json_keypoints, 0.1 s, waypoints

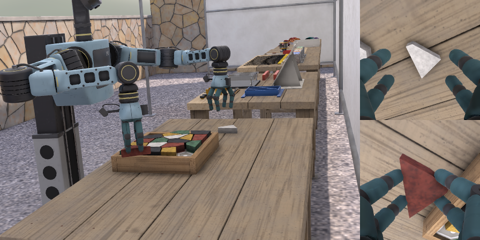R 326 -405 115, 3 -8 -100, -34 94 -8, 34, tips 19 -26 131, 19 24 131, -19 26 131, -19 -23 131. L 546 206 112, -3 -1 -100, 58 82 -3, 67, tips 19 42 131, 19 -42 131, -19 -42 131, -19 42 131. Base. Camera 694 -1665 464, -17 96 -21, 98 16 -7
{"right": {"points": [322.5, -396.2, 234.8, 335.1, -430.6, 117.4, 316.6, -380.2, 113.0], "thumb": [18.7, -25.6, 130.6], "index": [18.6, 24.4, 131.1], "middle": [-18.6, 26.1, 131.0], "ring": [-18.6, -23.5, 130.7]}, "left": {"points": [549.3, 207.7, 231.6, 571.3, 241.7, 110.5, 521.0, 170.3, 112.8], "thumb": [18.8, 41.7, 131.2], "index": [18.6, -41.8, 131.1], "middle": [-18.6, -41.9, 131.4], "ring": [-18.6, 41.9, 131.0]}, "base": [0.0, 0.0, 0.000]}

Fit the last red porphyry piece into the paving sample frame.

{"right": {"points": [342.7, -325.7, 234.8, 361.5, -350.2, 117.2, 332.9, -324.1, 113.6], "thumb": [18.7, -19.2, 129.0], "index": [18.6, 13.5, 128.0], "middle": [-18.6, 16.0, 128.9], "ring": [-18.6, -13.9, 128.0]}, "left": {"points": [561.7, 238.9, 232.7, 579.0, 278.8, 112.5, 543.1, 198.6, 112.9], "thumb": [18.8, 41.9, 131.2], "index": [18.6, -42.2, 131.1], "middle": [-18.6, -42.9, 131.3], "ring": [-18.6, 42.5, 130.7]}, "base": [0.1, 0.0, 0.000]}
